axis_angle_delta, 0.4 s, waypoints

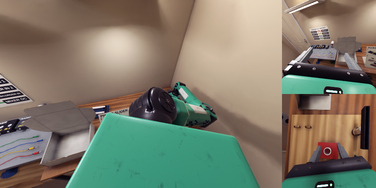R -76 -725 115, 31 27 -91, 66 -75 0, 54. L 482 194 650, 72 -64 -27, -69 -61 -39, 110. Base. Head -78 45. Camera 68 -80 851, 15 -69 -71, -98 -21 0

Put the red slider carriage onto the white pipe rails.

right position: -2.8 -0.3 -1.9; rotation: -0.25 0.97 -0.02 0.3
left position: 0.0 0.0 0.0
base: 0.0 0.0 0.0
